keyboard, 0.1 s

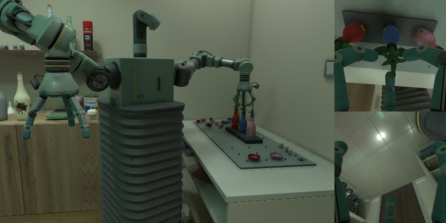R -274 171 645, 0 100 0, 83 0 56, 142, tips 0 -82 147, 71 41 147, -71 41 147. L 465 249 1525, 1 100 -1, 71 -2 -70, 44, tips 0 30 133, 26 -15 132, -25 -15 132. Base. Camera 451, 0 19 98, 100 -1 0

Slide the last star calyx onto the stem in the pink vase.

L> z3
